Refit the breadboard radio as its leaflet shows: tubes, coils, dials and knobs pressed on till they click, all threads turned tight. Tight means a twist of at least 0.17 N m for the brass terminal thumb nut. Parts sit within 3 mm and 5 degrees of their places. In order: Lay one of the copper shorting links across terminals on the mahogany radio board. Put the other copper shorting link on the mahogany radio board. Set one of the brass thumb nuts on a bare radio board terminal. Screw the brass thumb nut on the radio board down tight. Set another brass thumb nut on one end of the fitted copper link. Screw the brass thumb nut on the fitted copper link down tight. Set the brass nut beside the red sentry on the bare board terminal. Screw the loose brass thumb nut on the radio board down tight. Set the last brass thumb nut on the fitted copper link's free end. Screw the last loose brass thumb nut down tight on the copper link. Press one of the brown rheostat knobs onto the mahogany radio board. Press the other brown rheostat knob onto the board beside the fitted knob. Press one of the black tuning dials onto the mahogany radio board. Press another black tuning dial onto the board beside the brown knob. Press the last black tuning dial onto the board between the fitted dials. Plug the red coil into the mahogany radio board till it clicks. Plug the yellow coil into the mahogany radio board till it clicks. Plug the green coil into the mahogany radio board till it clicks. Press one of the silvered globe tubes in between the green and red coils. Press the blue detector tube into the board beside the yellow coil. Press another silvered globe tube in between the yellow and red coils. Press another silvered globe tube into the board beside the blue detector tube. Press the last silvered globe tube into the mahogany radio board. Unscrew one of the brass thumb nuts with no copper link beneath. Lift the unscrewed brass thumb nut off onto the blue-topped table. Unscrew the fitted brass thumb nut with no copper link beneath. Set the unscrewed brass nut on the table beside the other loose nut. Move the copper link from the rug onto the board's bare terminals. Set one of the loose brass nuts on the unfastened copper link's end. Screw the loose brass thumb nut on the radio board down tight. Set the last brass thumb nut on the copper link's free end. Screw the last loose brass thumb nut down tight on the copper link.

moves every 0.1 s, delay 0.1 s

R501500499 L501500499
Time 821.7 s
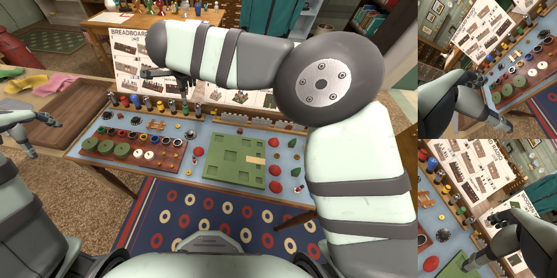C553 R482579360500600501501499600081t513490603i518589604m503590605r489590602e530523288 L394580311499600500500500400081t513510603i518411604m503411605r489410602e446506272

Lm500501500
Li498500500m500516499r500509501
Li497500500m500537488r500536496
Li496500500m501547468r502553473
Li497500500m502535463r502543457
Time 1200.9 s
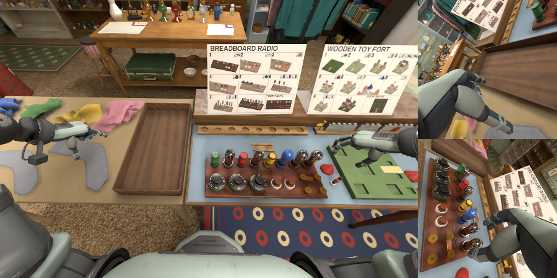C553 R602598310499600501434499575051t513508605i520571606m506572605r492534555e588507258 L407603321500600500449500414061t512511603i513411604m505464562r491466555e433510277

B470475500
R506501494 B465471500
B468473500
B479482500
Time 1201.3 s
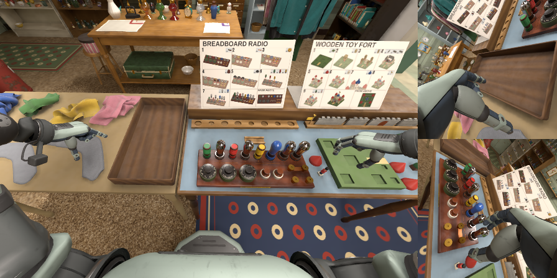C552 R602598311498600501434498575051t513508605i520571606m506572605r492534555e588508260 L407602321499600501449500414061t512511603i513411604m505464562r491466555e432510278

hold
hold
hold
hold
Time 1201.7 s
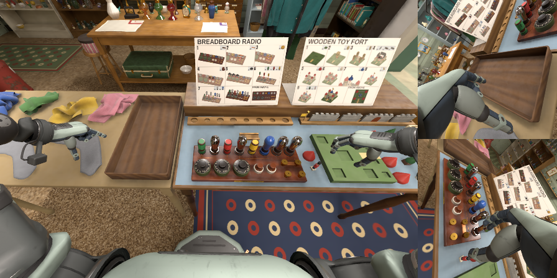C553 R601598311499600501434499575051t513508605i520571606m506572605r492534555e587507258 L406604321500600500449500414061t512511603i513411604m505464562r491466555e431511276

hold
hold
hold
hold
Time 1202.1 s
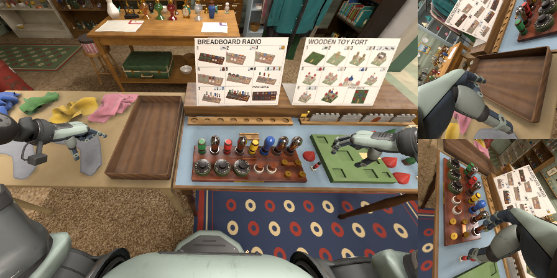C553 R601599311499600501434499575051t513508605i520571606m506572605r492534555e586507259 L406603321499600500449500414061t512511603i513411604m505464562r491466555e431511277

hold
hold
R498510503500497500500m500499500e496503512
R494520506500493500500t500503500i500497500m500496500e498509525
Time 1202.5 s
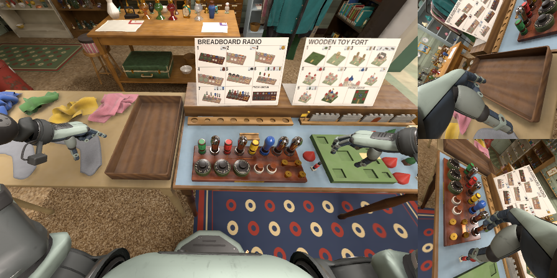C553 R601599311499600501433499575051t513508605i520571606m506572605r492534555e586507259 L406603321500600500449500414061t512511603i513411604m505464562r491466555e431511277

R493532509500489500500t500504500i500496500m500495500e504515530
R493540509500487500500t500504500i500495500m500495500e511521531
R493546508501485501500t500504500i500495500m500496500e513526531
R493549507501485501500t500502500i500499500m500499500e514530530
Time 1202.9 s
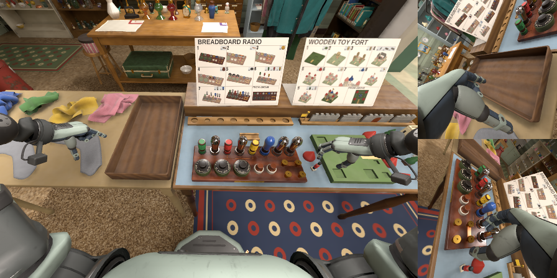C553 R597613315499600500422499563043t513511605i520567606m506566605r492534555e589514270 L406603321500600500449500414061t512511603i513411604m505464562r491466555e431511277

R494547507501486500500t500507499i499497499m500496499r500500499e514530524
R495540506500488500500t500502500i500499500m500499500r499500500
R497532503500491500500t500505499i500496499m500497499
R499525501500495500500t500499500i501500500m500501500r500500501
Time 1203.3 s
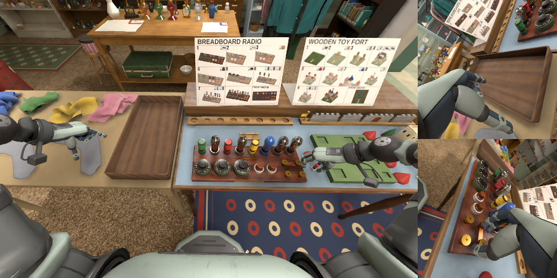C553 R594630318498600501412498547035t513516604i520564605m506564605r491534555e596527281 L406603321500600500449500414061t512511603i513411604m505464562r491466555e431511277

R500514500501498500500i500501500
hold
hold
hold
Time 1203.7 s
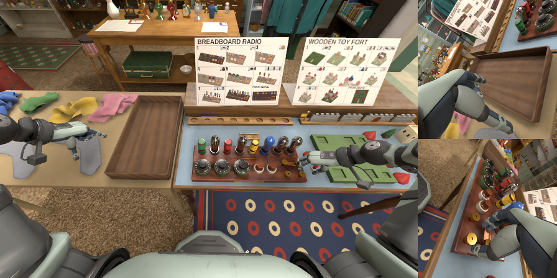C553 R594635318499600501410498544036t513515604i520564605m506564605r492534556e598532284 L406603321500600500449500414061t512511603i513411604m505464562r491466555e431511277

hold
hold
R501508500
R500515500
R500518500499500500500
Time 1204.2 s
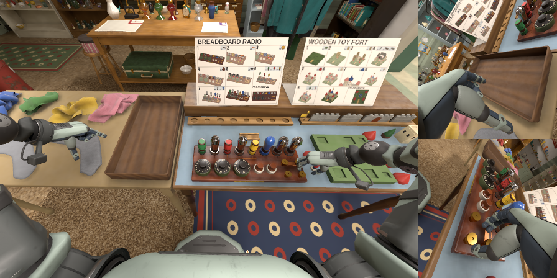C553 R594637318499600501410498544036t513515604i520564605m506564605r492534556e598533285 L406603321500600500449500414061t512511603i513411604m505464562r491466555e431511277

R500517500
R501514500
R501511499
hold
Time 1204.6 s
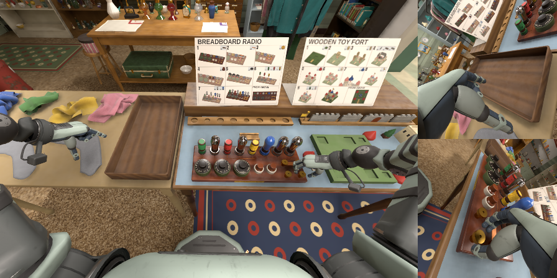C553 R594643318499600500410499544036t513515604i520564605m506564605r492534556e599538287 L406603321500600500449500414061t512511603i513411604m505464562r491466555e431511277

hold
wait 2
R501501499500499500500t500502500i500499500m500499500
Rt500505500i500495500m500495500
R501501499500499500500t500508500i500492500m500492500
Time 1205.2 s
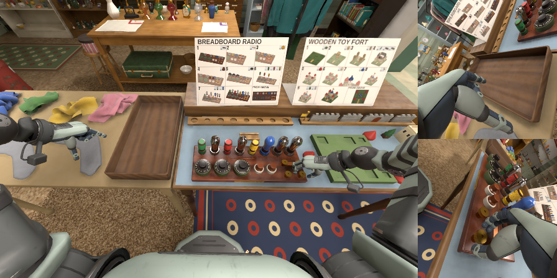C553 R594644318499600500410499544036t513515604i520564605m506564605r492534556e599539288 L406603321500600500449500414061t512511603i513411604m505464562r491466555e431511277

Rt500510500i500490500m500490500
Rt500501500i500498500m500499500
R501501500500499501500t500509498i499497499m499497499r500500498
Rt502520493i499492497m499493497
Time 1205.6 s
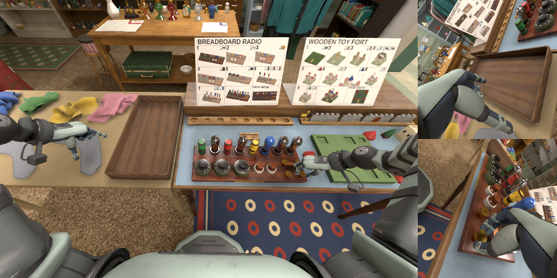C553 R594644318499600500410499543021t513522605i520556605m506556605r492534556e599539288 L406603321500600500449500414061t512511603i513411604m505464562r491466555e431511277

Rt503527489i498488496m499489495r500500497
R500501500501500500500
Rt502526489i498486495m500489495r500500498
Rm500489496r500500498
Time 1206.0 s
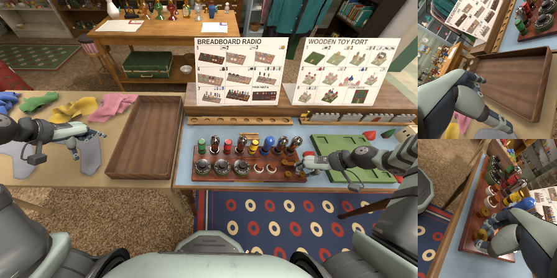C553 R594644318498600500409498542017t513525604i519556605m504554604r492534553e599539288 L406603321500600500449500414061t512511603i513411604m505464562r491466555e431511277

R500501500500496500500r500500498
R500501500500478500500i498486496r500500498
R499501500500458500500
R499501500500447501500r500500498
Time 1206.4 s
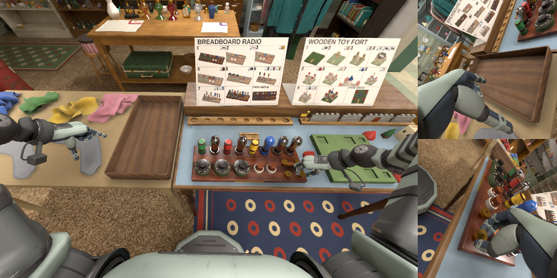C553 R594644318499600501403499522016t516525604i519556605m504553604r492534550e598543291 L406603321500600500449500414061t512511603i513411604m505464562r491466555e431511277

R499501499500448501500
R499501497500466500500t497526489i499484495m501494497r500501498
R500501496500487500500
Rt495526489
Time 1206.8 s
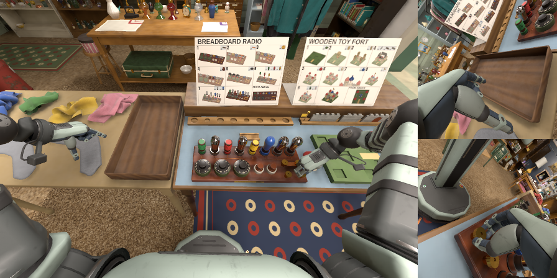C553 R594644318499600501406499467015t518525604i519556605m504550603r492534548e593548296 L406603321500600500449500414061t512511603i513411604m505464562r491466555e431511276

hold
R501501498499497500500t503525490i498486495r500501499
R500501498500482500500
R500501498500467500500t507523491i498488495r500501499
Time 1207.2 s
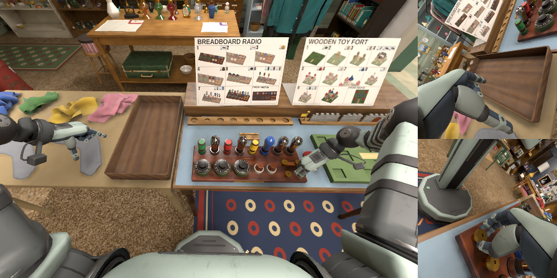C553 R594644318498600501407499463015t508526603i521554605m505553604r492535547e593548297 L406603321500600500449500414061t512511603i513411604m505464562r491466555e431511277

R500501498500460500500
R500501498500458500500t508523491i497489496
R500501498500457500500
R501501498500461500500t508523491m500493497
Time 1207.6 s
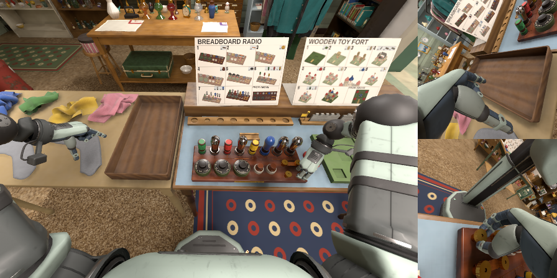C553 R594644318498600501439499421015t509526604i521554605m505552604r492536547e582552304 L406603321499600500449500414061t512511603i513411604m505464562r491466555e431511277

R501501498500475500500i498488496
hold
hold
hold
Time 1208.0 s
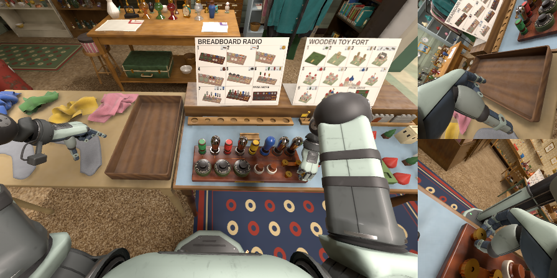C553 R594644317498600500473500404016t513525604i520555605m505551604r492536547e569555308 L406603321500600500449500414061t512511603i513411604m505464562r491466555e431511277

R502501498500502500500t502518494i499490497m500496498
R502501498500503500500t501506498i500497499m500499499
R502501498500507500500t500499500i500501500m500501500
R502501499500513500500
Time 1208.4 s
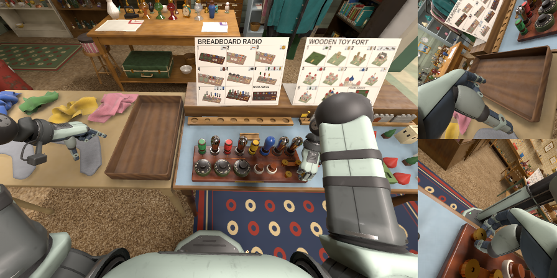C553 R594644317498600500471500404016t512524604i520555605m505552604r492536547e569555308 L406603321500600500449500414061t512511603i513411604m505464562r491466555e431511277

R502501499500529499500t501500500i500501500m500501500
R502501499500544499500t501500500i500501500m500501500
R502501500500552500500t501498500i500503500m500503500
R502501500500553501500t501494499i500506500m500508500r500499502
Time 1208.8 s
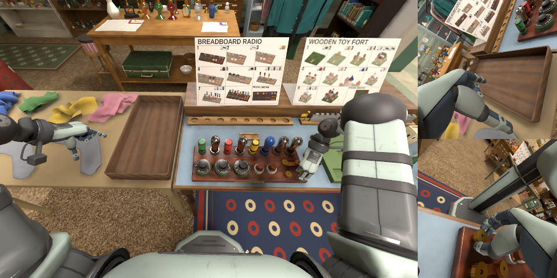C553 R594644317499600500437500422021t512522604i520557605m505554604r492536547e582552304 L406603321500600500449500414061t512511603i513411604m505464562r491466555e431511277

R501501500500553500500t501494500m500509501r500499504
R501501500500553500500t501496500i500503500m500506501r500499504
R502501500500553500500m500502501r500499505
R502501499501552500500r500499505
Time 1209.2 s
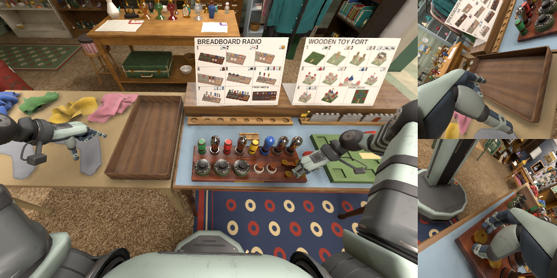C553 R593644318499600500401499489034t513516604i520562605m505562605r492535550e595546294 L406603321500600500449500414061t512511603i513411604m505464562r491466555e431511277

R502501499500552500500t500501500e508475479
R501500499500551500500
R501500499500551499500r500500501
R502501499500552499500
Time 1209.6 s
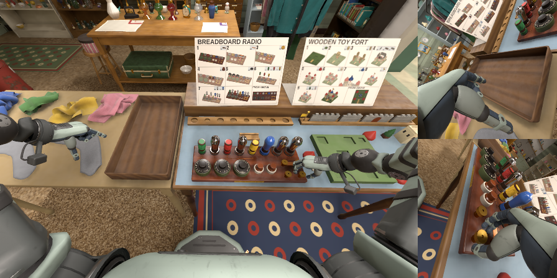C553 R594644318498600500421498561033t513516604i520562605m505562605r492534555e600537286 L406603321500600500449500414061t512511603i513411604m505464562r491466555e431511277

R502501499500552499500
R502501499500551499500
R501501499501546499500
R501501499501540500500e476490511
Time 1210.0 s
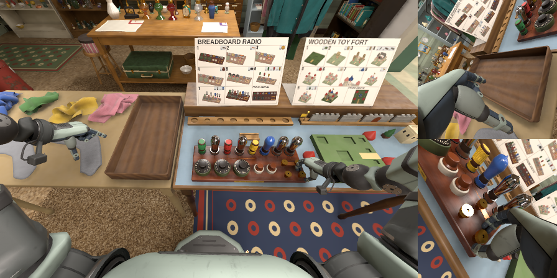C553 R594644318498600499484500599033t513517604i520562605m505562605r492534555e597531283 L406603321500600500449500414061t512511603i513411604m505464562r491466555e431511277

R501501499500537500500
R501501499500536500500
R500501499500533500500
R501501499500533500500
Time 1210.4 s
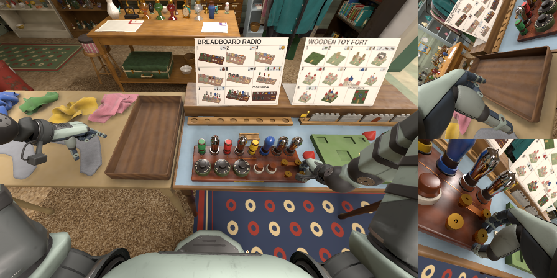C553 R594644317498600500539501592033t513517604i520562605m505562605r492534555e584528290 L406603321499600500449500414061t512511603i513411604m505464562r491466555e431511277

R502501499500535499500
R501501500500537499500
R501501500500540500500
R501501499500546500500
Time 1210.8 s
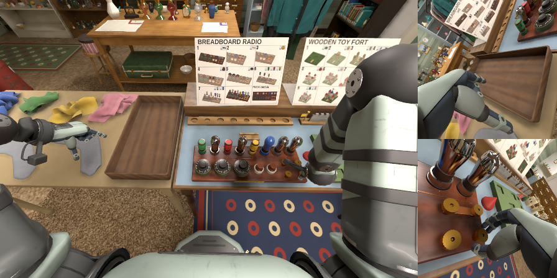C553 R594644317498600500578501563033t513517604i520562605m505562605r492534555e561530298 L406603321499600500449500414061t512511603i513411604m505464562r491466555e431511277

R501501499500551499500
R500501500500552499500
R500501500500546500500
R501501499500527500500
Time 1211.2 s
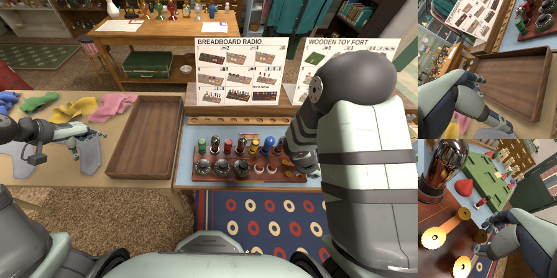C553 R594644317499600500600501497033t513517604i520562605m505562605r492534555e552533300 L406603321500600500449500414061t512511603i513411604m505464562r491466555e431511277

hold
hold
R500501499
hold
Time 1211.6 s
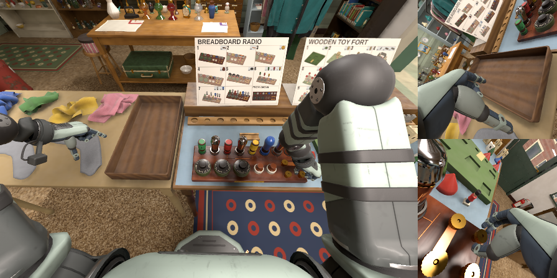C553 R594644317499600500596501474033t513517604i520562605m505562605r492534555e553534301 L406603321500600500449500414061t512511603i513411604m505464562r491466555e431511277

hold
R500501499
hold
hold
hold
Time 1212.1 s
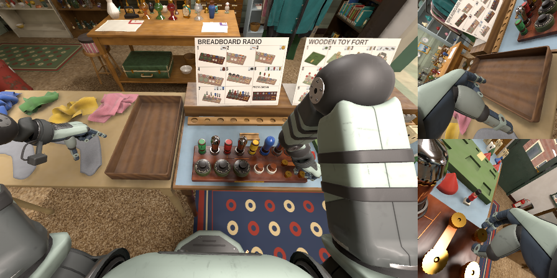C553 R594644317499600500597501474033t513517604i520562605m505562605r492534555e553534301 L406603321500600500449500414061t512511603i513411604m505464562r491466555e431511277

R502501499t499501500i500499500m500498500
R503501499t499505500i500495500m500494500
R503502499t500508500i500492500m500491500
R502502500500499500500t500510500i500490500m500495500
Rt500503500i500496500m500495500
